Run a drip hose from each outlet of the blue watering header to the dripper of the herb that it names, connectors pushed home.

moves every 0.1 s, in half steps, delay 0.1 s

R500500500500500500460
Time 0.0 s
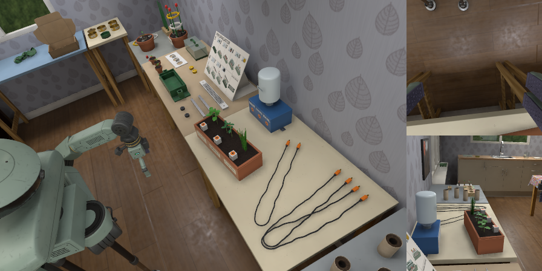C545 R399702416500600500472500596120e314672409

R516494497500498500460
R539484492500498500460
R571470487500494500460
R595460484500490500460
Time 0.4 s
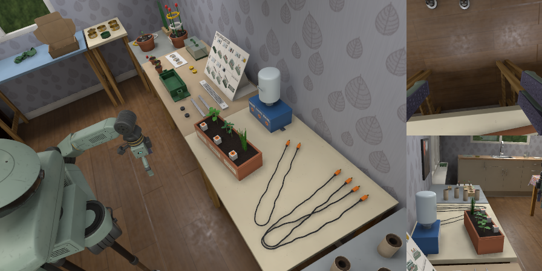C545 R409697414500600500469500595098e321667412

R611454481500486500460e611450542
R613454480500486500460e620470545
R613456480499484498460e628492545
R613458480499482498460e632498537
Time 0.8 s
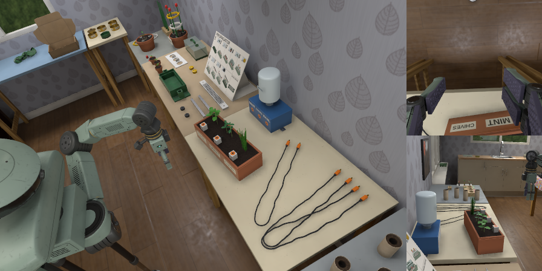C545 R430689410499600500460500592066e346660421

R611462481502482499462e626492522
R603468481502482499500e612484506
R589476483501484498500e591480496
R567484488499488498500e564482491
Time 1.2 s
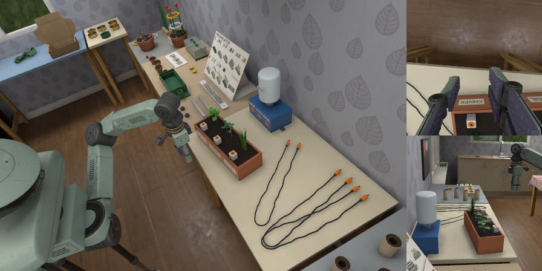C545 R453681405499600500448500585028e371657423

R542492494e537486491
R518498499e513494496
Re500498500
hold
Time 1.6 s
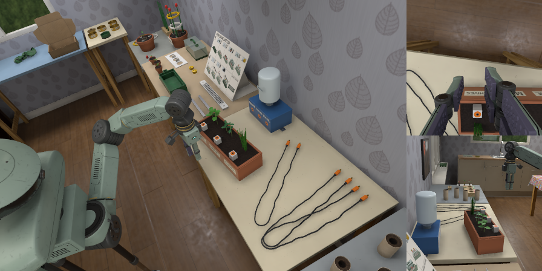C545 R457681405500600500446500584028e376655422

hold
hold
hold
Re509516508
R500500500500498500500e514526512
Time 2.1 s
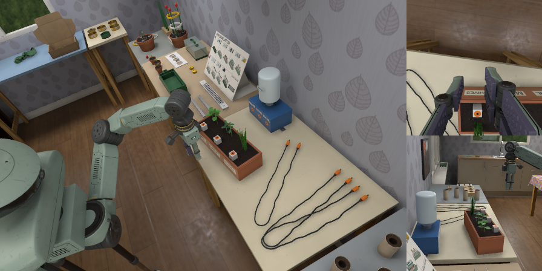C545 R457681405500600500446500584028e376656422

Re511520509
hold
hold
B502500500
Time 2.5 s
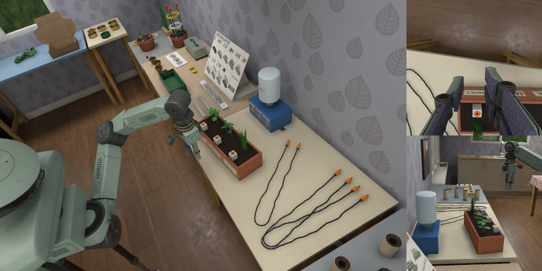C545 R457681405500600500446500584028e378658423

B509500502
B521500505
B533501508
B545501510
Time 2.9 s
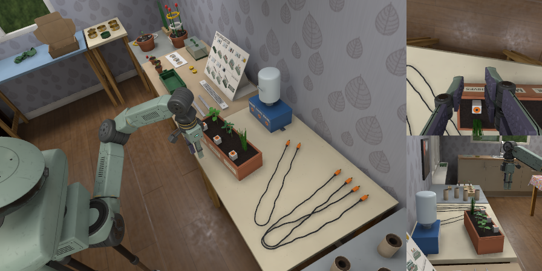C545 R463681409500600500445500583028e383658426

B553501511
B559501513
B565502514
B569502515
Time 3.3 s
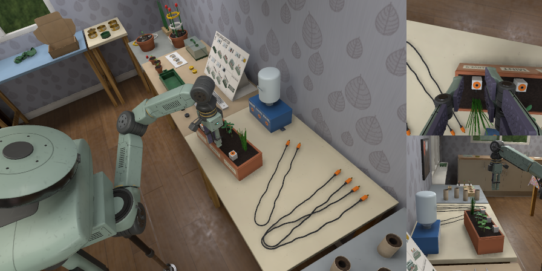C545 R483681421500600500442500581028e403658436

B570502515
B569502516
B564502515
B558501513
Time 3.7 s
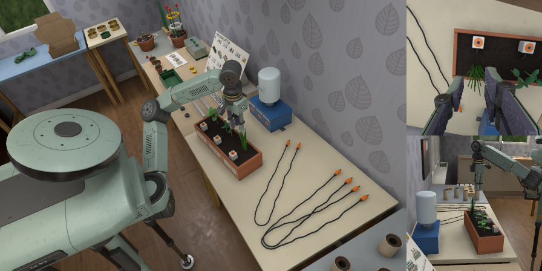C545 R508681440500600500438500578028e425658449

B551501511
B541501509
B531501507
B520500505
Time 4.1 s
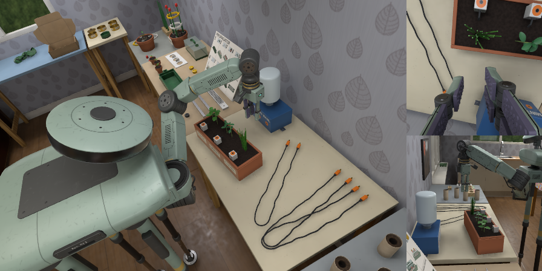C545 R520681449500600500436500577028e439658458

hold
hold
hold
hold
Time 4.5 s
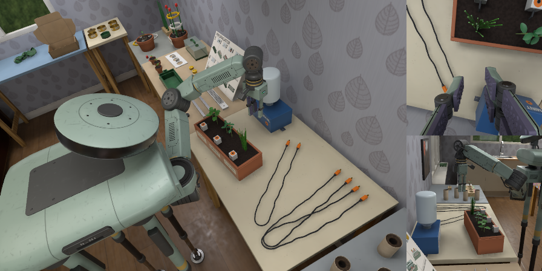C545 R521681450500600500436500576028e440658459

hold
hold
hold
R516522499500498500500
R534546500500494500500
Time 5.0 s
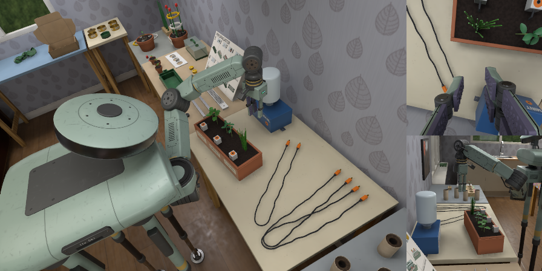C545 R521681450500600500435500576028e441659459

R554572500500488500500
R565586501500484500500
R571596499500480500500
R571598501500476500500
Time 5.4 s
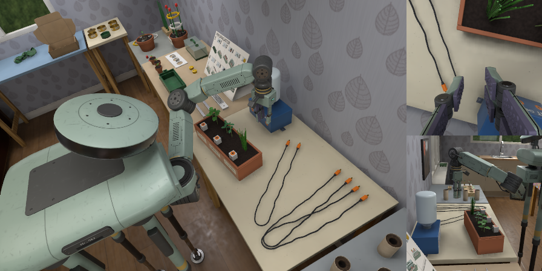C545 R533697450499600500429500570028e450665461

R571598501501474498500
R571598501501476498500
R567594501501480498500
R556586500499484498500
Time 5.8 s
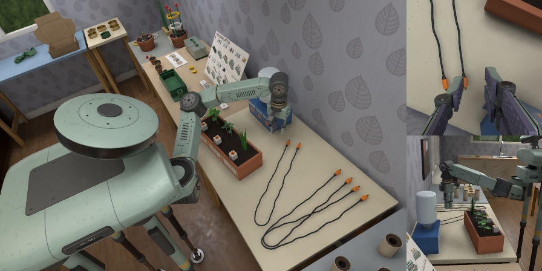C545 R547717450499600500418499557028e461673462

R538574501499488498500
R521558500
R508532500
R502510499502500499500
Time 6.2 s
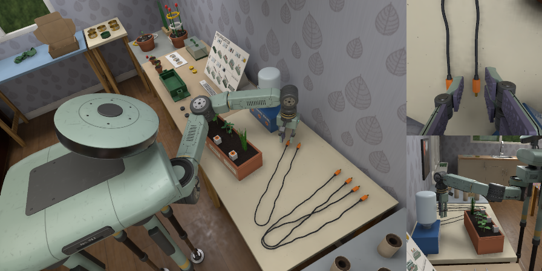C545 R554731450500600499414500551028e466679462

hold
hold
R501514510
R503528518
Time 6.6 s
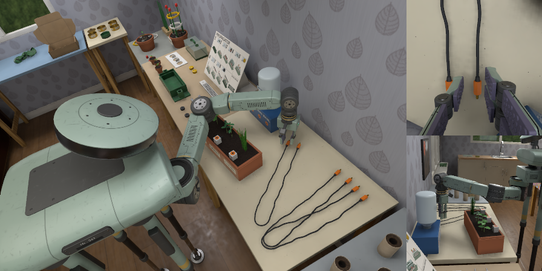C545 R555731450500600500414500551028e466679462

R503538522
R504536520
R502536512
R501538504
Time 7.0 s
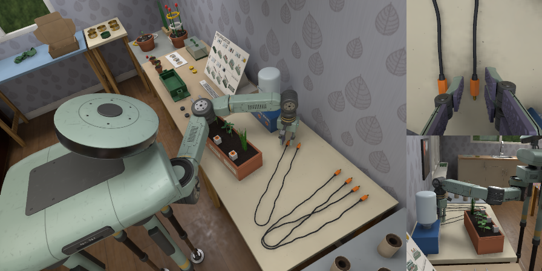C545 R555739454500600500414500551028e466683463

R500530500
R500520500500500500472
R500510500
hold
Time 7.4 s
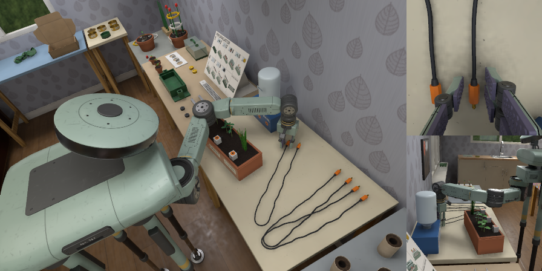C545 R555744454500600500414500551025e466685464

hold
hold
hold
hold
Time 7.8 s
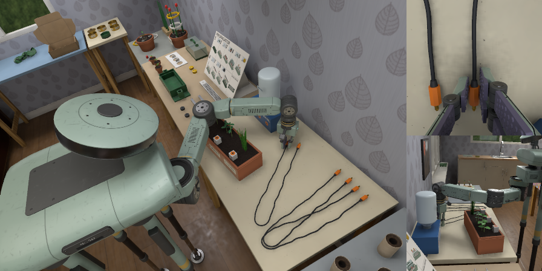C545 R555745454500600500414500551013e466685464

hold
hold
hold
R495472506
